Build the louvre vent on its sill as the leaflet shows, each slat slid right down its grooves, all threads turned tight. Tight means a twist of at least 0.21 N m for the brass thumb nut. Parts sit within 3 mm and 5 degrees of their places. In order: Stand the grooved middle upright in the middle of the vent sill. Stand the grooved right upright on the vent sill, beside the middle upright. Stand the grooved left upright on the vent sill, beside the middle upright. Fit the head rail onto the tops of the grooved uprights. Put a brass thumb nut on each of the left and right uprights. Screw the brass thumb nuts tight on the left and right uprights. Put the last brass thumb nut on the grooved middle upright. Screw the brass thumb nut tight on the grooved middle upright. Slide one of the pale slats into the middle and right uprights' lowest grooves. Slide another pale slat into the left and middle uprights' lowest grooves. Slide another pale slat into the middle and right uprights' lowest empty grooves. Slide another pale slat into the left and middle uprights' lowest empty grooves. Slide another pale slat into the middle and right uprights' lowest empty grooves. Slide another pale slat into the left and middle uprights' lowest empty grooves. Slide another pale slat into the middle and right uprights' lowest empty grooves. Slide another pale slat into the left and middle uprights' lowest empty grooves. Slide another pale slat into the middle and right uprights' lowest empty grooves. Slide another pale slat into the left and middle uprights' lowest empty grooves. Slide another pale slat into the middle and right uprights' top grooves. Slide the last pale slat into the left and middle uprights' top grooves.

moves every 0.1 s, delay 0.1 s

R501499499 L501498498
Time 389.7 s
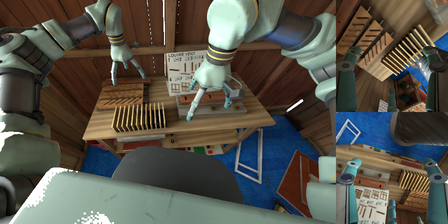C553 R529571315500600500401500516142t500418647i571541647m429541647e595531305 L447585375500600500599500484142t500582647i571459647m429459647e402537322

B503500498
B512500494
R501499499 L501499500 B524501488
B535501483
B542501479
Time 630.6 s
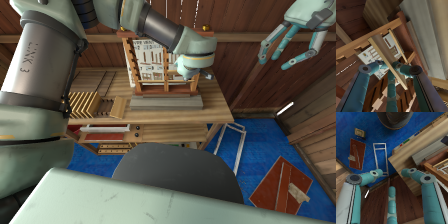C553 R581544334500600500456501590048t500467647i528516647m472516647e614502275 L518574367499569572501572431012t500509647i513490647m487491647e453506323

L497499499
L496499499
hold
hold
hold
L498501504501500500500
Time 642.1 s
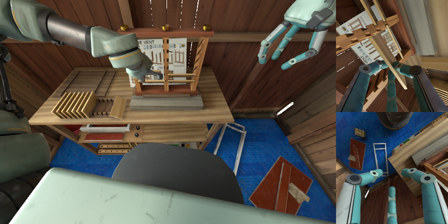C553 R581543334501600499456501590048t500467647i528516647m472516647e614502275 L472572364499569572503572431012t500510648i513491647m487490647e406510315

L502501503
hold
L499499498
hold
hold
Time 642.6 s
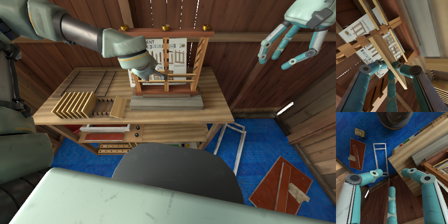C553 R581543334501600500456501590048t500467647i528516647m472516647e614502275 L475574366499568573501573432012t500510648i513491647m487490647e410510317

hold
L499499499
L498499499
hold
L499499499
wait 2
L500502504500499500500
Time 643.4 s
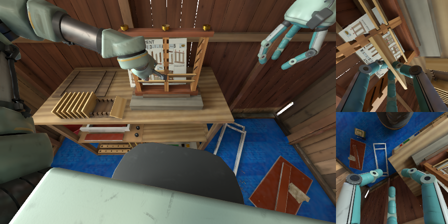C553 R581543334501600500456501590048t500467647i528516647m472516647e614502275 L475574366499568573501573432012t500510648i513491647m487490647e409510317

L501504509499498500500
L501507511
L501508511499499500500
L500509510
L499510510
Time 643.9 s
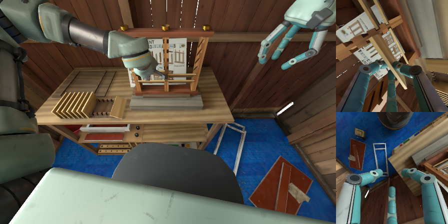C553 R581543334501600500456501590048t500467647i528516647m472516647e614502275 L475576370497569572502572431012t500510648i513491647m487490647e411512319

L499513511
L499515513
L500518515
L499519518
L499519517
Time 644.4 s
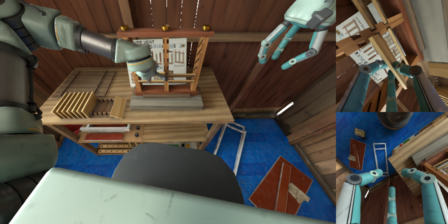C553 R581543334501600500456501590048t500467647i528516647m472516647e614502275 L475584377497570572502572431012t500510648i513491647m487490647e412517321

L499515516
L500509509
hold
hold
L500498499
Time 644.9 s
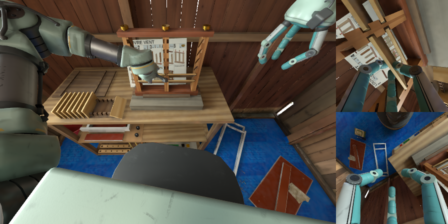C553 R581543334501600500456501590048t500467647i528516647m472516647e614502275 L475589382497569572502572431012t500510648i513491647m487490647e413523324

hold
Lt500499499i497505498m500502499
L499499499i499502500m500501500
L499500500t500501500i501500500m499500500
Lt500501500i502498500m498499500
L499498498t500502500i503498500m497498500
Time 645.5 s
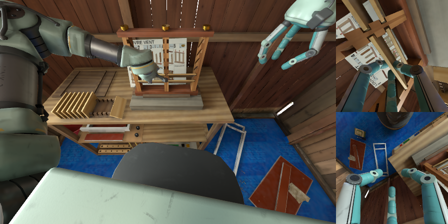C553 R581543334501600500456501590048t500467647i528516647m472516647e614502275 L475589382497569572502572431014t500512648i514491648m486490648e413523324

L500490490t500503499i505498500m496498500
L498482482500499500500t500509499i507497500m494497500
L487480475499498498500t500508499i503500499m497500499
L471485474497495495500t500505499i500501499m500501499
L454497480493490490500
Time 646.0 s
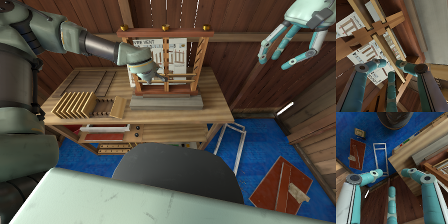C553 R581543334501600499456501590048t500467647i528516647m472516647e614502274 L475586379497569572502572431026t500518647i519488647m481487647e411519322

L443507487490485486500m501501500
L438515492487480483500i499501500
L437516494485477481500m500501500
L437515494484473481500
L437515493483471481500
